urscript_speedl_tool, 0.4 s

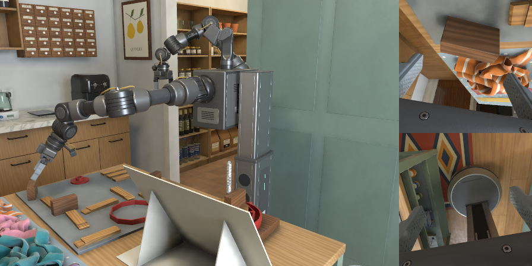R -202 209 1940, 0 100 0, 56 0 83, 110. L -649 454 1287, -55 81 -20, 34 0 -94, 106. Base. Camera 563, 0 22 97, 100 0 0

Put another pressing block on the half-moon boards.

speedl(in_tool([0.000, 0.000, 0.000, 0.00, 0.00, 0.00]), a=5) # right
rq_move(0) # right
speedl(in_tool([0.025, 0.007, 0.075, 0.00, 0.00, 0.00]), a=5) # left
rq_move(7) # left
set_base([0.000, 0.000, 0.000])
